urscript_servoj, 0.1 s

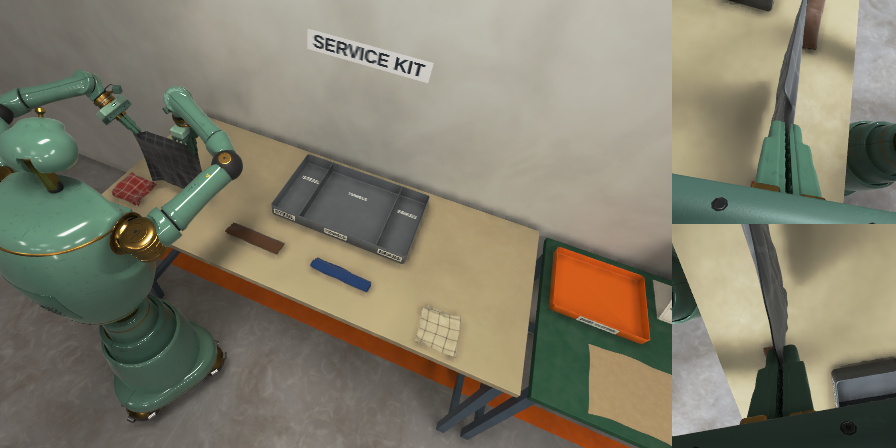R joints 109 23 -82 88 148 -130 -155, 487 -95 331, 0 0 -100, 100 -2 0, 2. L joints 112 52 -96 97 154 -78 151, 488 150 333, 0 -68 -74, -100 1 -1, 2. Torso joints 356. Base. Camera -358 -900 1287, 60 17 -78, 35 -93 7
servoj([1.8994, 0.4083, -1.4250, 1.5283, 2.5914, -2.2757, -2.7058]) # right
rq_move(251) # right
servoj([1.9562, 0.9160, -1.6680, 1.6976, 2.6896, -1.3691, 2.6340]) # left
rq_move(251) # left
set_torso([0.356])
set_base([0.000, 0.000, 0.0000])

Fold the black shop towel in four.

servoj([1.9205, 0.4730, -1.4340, 1.6961, 2.6253, -2.2323, -2.6177]) # right
rq_move(255) # right
servoj([1.9711, 1.0002, -1.6630, 1.8585, 2.6551, -1.3219, 2.6819]) # left
rq_move(255) # left
